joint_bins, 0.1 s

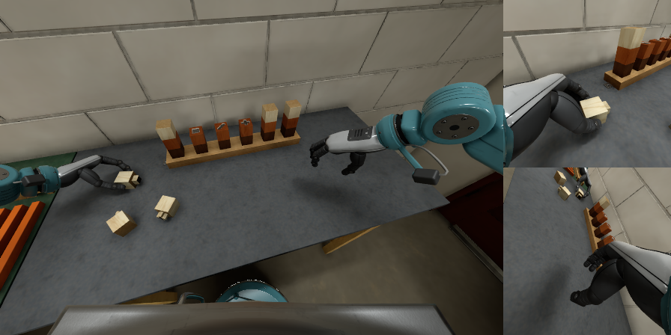R joints 65 67 -50 130 83 -66 -8, 430 -205 118, 12 -5 -99, 44 90 1, 59, tips 15 10 124, 21 84 125, 4 84 125. L joints 94 92 -113 101 144 -25 -21, 454 392 28, 2 -65 -76, -100 -3 0, 37, tips 15 -20 124, 21 -72 126, 4 -72 126. Torso joints 253. Base. Camera 165 0 460, 61 0 -79, 0 -100 0

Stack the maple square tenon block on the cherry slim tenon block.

125 139 131 128 130 131 142 157 128 128 128 128 128 128 128 128 128 129 129 130 129 124 126 133 52 129 122 125 128 131 126 128 130 127 128 128 128 128
